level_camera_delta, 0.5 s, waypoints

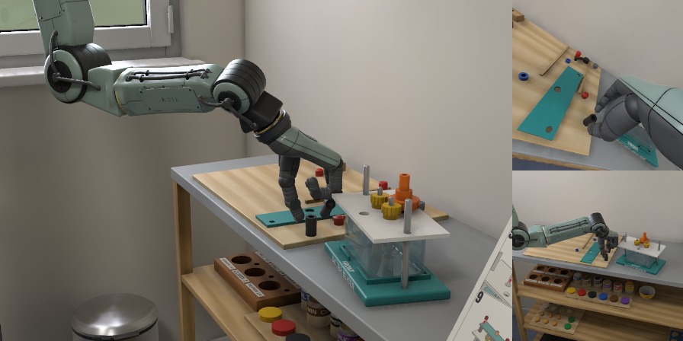R 93 420 1195, 3 100 1, 98 -3 22, 15, tips 19 33 149, 20 80 150, 8 53 90, -14 49 79. Camera 477, 0 28 96, 100 1 0

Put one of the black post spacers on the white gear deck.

R500515501500500500499t500500500i500499500m500500500r500500500
